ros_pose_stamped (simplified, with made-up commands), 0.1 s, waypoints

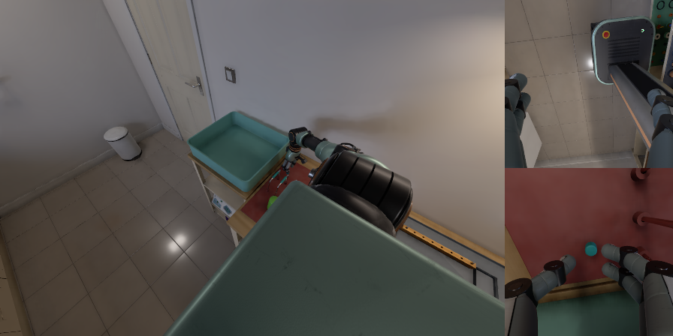R 331 -672 921, 0 0 -100, 15 99 0, 28, tips 0 -23 146, 12 22 147, -12 22 147. L 146 258 948, -5 -4 -100, -16 -99 4, 126, tips 0 75 145, 12 -74 147, -12 -74 147. Base. Head -50 51. Camera 100 -61 1681, 40 -48 -78, -77 -64 0
right_pose: {position: {x: 0.3312, y: -0.6716, z: 0.9214}, orientation: {x: 0.073, y: 0.997, z: 0.002, w: 0.000}}
right_gripper: {position: 0.0280}
right_thumb: {thumb_x: 0.0000, thumb_y: -0.0232, thumb_z: 0.1458}
right_index: {index_x: 0.0115, index_y: 0.0217, index_z: 0.1470}
right_middle: {middle_x: -0.0115, middle_y: 0.0221, middle_z: 0.1467}
left_pose: {position: {x: 0.1456, y: 0.2585, z: 0.9476}, orientation: {x: 0.996, y: -0.078, z: -0.024, w: 0.020}}
left_gripper: {position: 0.1261}
left_thumb: {thumb_x: 0.0000, thumb_y: 0.0751, thumb_z: 0.1454}
left_index: {index_x: 0.0115, index_y: -0.0741, index_z: 0.1465}
left_middle: {middle_x: -0.0115, middle_y: -0.0741, middle_z: 0.1465}
base: {forward: 0.0000, left: 0.0000, turn_left: 0.000}
head: {pan: -0.879, tilt: 0.889}

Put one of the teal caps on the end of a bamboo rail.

right_pose: {position: {x: 0.3303, y: -0.6718, z: 0.9015}, orientation: {x: 0.071, y: 0.997, z: 0.002, w: -0.001}}
right_gripper: {position: 0.0282}
right_thumb: {thumb_x: 0.0000, thumb_y: -0.0235, thumb_z: 0.1458}
right_index: {index_x: 0.0115, index_y: 0.0216, index_z: 0.1470}
right_middle: {middle_x: -0.0115, middle_y: 0.0224, middle_z: 0.1471}
left_pose: {position: {x: 0.1451, y: 0.2579, z: 0.9472}, orientation: {x: 0.997, y: -0.079, z: -0.019, w: 0.018}}
base: {forward: -0.0006, left: 0.0002, turn_left: 0.000}
head: {pan: -0.866, tilt: 0.888}
